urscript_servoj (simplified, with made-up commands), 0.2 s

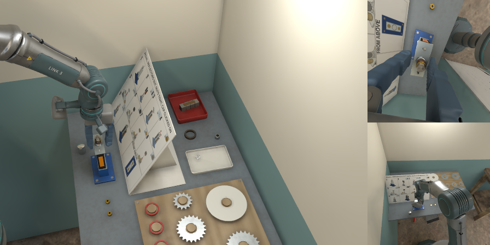R joints -39 30 108 2 48 -75, 409 314 142, -10 -5 -99, -91 -39 11, 39. Torso joints 244. Base. Camera 767 -478 1145, -6 68 -73, 99 13 4
servoj([-0.6805, 0.5198, 1.8902, 0.0324, 0.8371, -1.3158])
rq_move(144)
set_torso([0.244])
set_base([0.000, 0.000, 0.0000])

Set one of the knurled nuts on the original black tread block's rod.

servoj([-0.6811, 0.4965, 1.8879, 0.0318, 0.8631, -1.3142])
